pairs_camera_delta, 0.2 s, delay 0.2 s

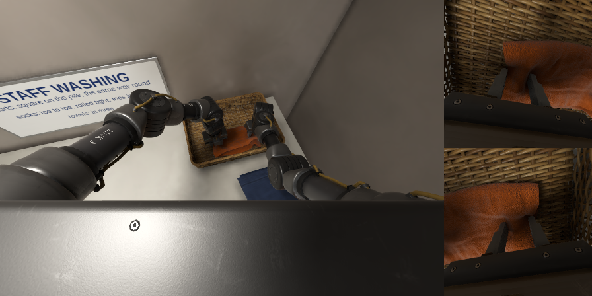R 169 -75 917, -2 39 92, 96 -25 13, 40. L -29 -23 890, 4 38 92, 96 -28 7, 40. Base. Head 0 63. Camera 818, 0 -45 -89

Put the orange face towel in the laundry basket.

R: position x=+6 y=-2 z=+3 rotation rx=-0.5 ry=+0.0 rz=+0.0 grip=+12 | L: position x=-6 y=+1 z=+0 rotation rx=-0.5 ry=-0.2 rz=+0.1 grip=+12 | base forward=+0 left=+0 turn_left=+0.0 | head pan=-0.1 tilt=+0.0
